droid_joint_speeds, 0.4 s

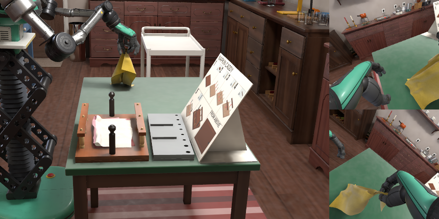R joints 40 7 -51 99 6 -92 51, 468 49 953, 0 3 -100, 100 3 0, 0, tips 13 35 125, 21 49 121, 4 50 121, -10 38 59, -21 37 55. L joints 15 55 -23 102 63 -48 25, 481 254 899, -2 -40 -92, -100 5 -1, 60, tips 8 -11 124, 21 -85 125, 4 -85 125, -10 -38 58, -21 -37 55. Torso joints 323. Base. Camera 370 -1967 1406, 13 93 -34, 99 -13 3

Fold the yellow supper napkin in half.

[0.32, 0.12, -0.16, 0.07, 0.33, -0.11, 0.18, 1.00, 0.000, 0.000, 0.000, 0.000, 0.000, 0.000, 0.000, 0.000, 0.000, 0.000, 0.000, 0.000, 0.000, 0.000, 0.000, -0.04, 0.03, 0.09, -0.08, 0.39, 0.05, -0.21, 0.37, 0.000, 0.000, 0.000, 0.000, 0.000, 0.000, 0.000, 0.000, 0.000, 0.000, 0.000, 0.000, 0.000, 0.000, 0.000, -0.002, 0.000, 0.000, 0.000]
